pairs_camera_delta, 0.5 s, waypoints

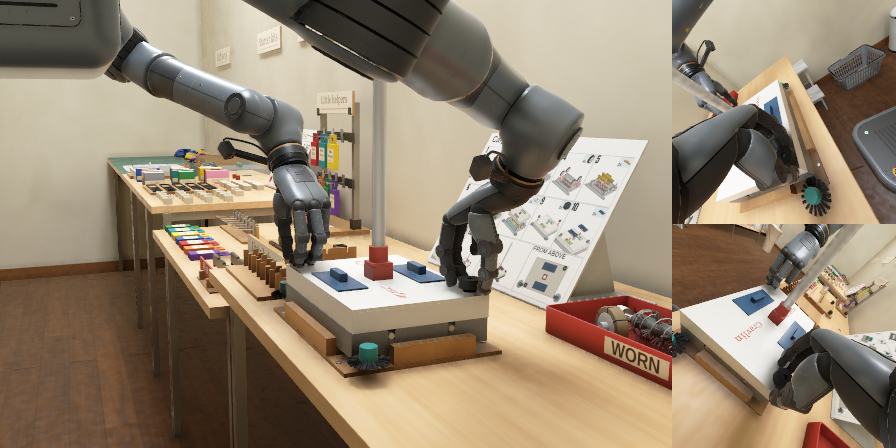R 174 70 888, 2 99 15, -48 -13 87, 37, tips 16 21 124, 26 74 125, 6 74 125, -13 40 65. L -60 44 1044, -1 99 17, -51 -15 84, 36, tips 17 -20 123, 26 -72 125, 6 -72 125, -13 -40 65. Base. Camera 1130, 0 -99 -16

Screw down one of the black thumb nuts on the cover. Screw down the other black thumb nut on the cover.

R: position x=-1 y=-2 z=+2 rotation rx=-0.4 ry=-38.5 rz=-5.6 grip=-17 thumb thumb_x=+0 thumb_y=+6 thumb_z=+0 index index_x=-1 index_y=-11 index_z=+0 middle middle_x=+0 middle_y=-9 middle_z=+0 ring ring_x=+0 ring_y=+0 ring_z=+1 | L: position x=+0 y=-2 z=+0 rotation rx=+0.1 ry=-37.8 rz=-6.7 grip=-15 thumb thumb_x=+0 thumb_y=-8 thumb_z=+0 index index_x=+0 index_y=+8 index_z=+0 middle middle_x=+0 middle_y=+7 middle_z=+0 ring ring_x=+0 ring_y=+0 ring_z=+1 | base forward=+0 left=+0 turn_left=+0.0
